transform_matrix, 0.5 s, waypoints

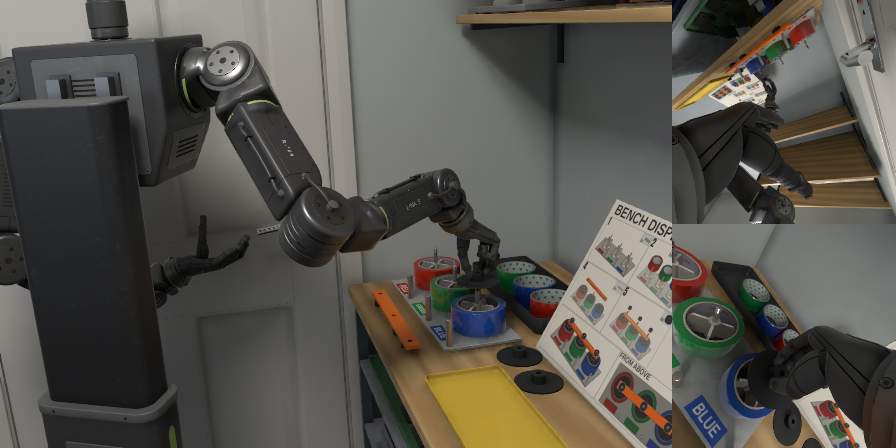R 263 -577 126, 0 0 -100, 70 -71 0, 16, tips 12 24 104, 20 51 105, 5 55 105, -9 36 47, -18 35 43. L 251 -72 204, 28 -39 88, -1 91 41, 81, tips 13 10 103, 18 -89 104, 3 -90 105, -11 -90 102, -24 -88 86. Base. Camera -1088 -735 607, 92 29 -27, 28 -96 -7
right matrix: 0.710 0.704 0.000 0.263 0.704 -0.710 0.003 -0.577 0.002 -0.003 -1.000 0.126; gripper: 0.016; thumb: 0.012 0.024 0.104; index: 0.020 0.051 0.105; middle: 0.005 0.055 0.105; ring: -0.009 0.036 0.047; little: -0.018 0.035 0.043
left matrix: 0.960 -0.010 0.279 0.251 0.124 0.911 -0.394 -0.072 -0.251 0.413 0.876 0.204; gripper: 0.081; thumb: 0.013 0.010 0.103; index: 0.018 -0.089 0.104; middle: 0.003 -0.090 0.105; ring: -0.011 -0.090 0.102; little: -0.024 -0.088 0.086
base: 0.000 0.000 0.000

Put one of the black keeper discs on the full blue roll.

right matrix: 0.714 0.700 0.001 0.265 0.700 -0.714 0.003 -0.576 0.003 -0.001 -1.000 0.119; gripper: 0.002; thumb: 0.014 0.043 0.098; index: 0.018 0.042 0.101; middle: 0.005 0.045 0.101; ring: -0.008 0.035 0.048; little: -0.018 0.034 0.044
left matrix: 0.959 -0.007 0.284 0.251 0.124 0.909 -0.397 -0.072 -0.256 0.416 0.873 0.204
base: 0.000 0.000 0.001
